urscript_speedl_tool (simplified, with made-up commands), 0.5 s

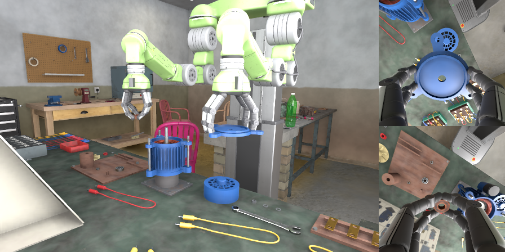R -187 128 884, 0 100 0, 99 0 -16, 0, tips 20 -5 143, 18 7 144, -18 12 145, -18 -12 146. L 107 124 638, 0 100 0, 96 0 29, 98, tips 18 57 148, 18 -56 147, -18 -57 147, -18 58 147. Base. Camera 356, 0 18 98, 100 -1 0

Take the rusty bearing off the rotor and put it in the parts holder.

right: speedl(in_tool([0.099, -0.185, 0.067, 0.00, 0.00, 0.93]), a=5)
right: rq_move(255)
right: set_thumb([0.000, 0.000, 0.000])
right: set_index([0.000, 0.000, 0.000])
right: set_middle([0.000, 0.000, 0.000])
right: set_ring([0.000, 0.000, 0.000])
left: speedl(in_tool([0.000, 0.000, 0.000, 0.00, 0.00, 0.00]), a=5)
left: rq_move(89)
left: set_thumb([0.000, 0.000, 0.000])
left: set_index([0.000, 0.000, 0.000])
left: set_middle([0.000, 0.000, 0.000])
left: set_ring([0.000, 0.000, 0.000])
set_base([0.000, 0.000, 0.000])
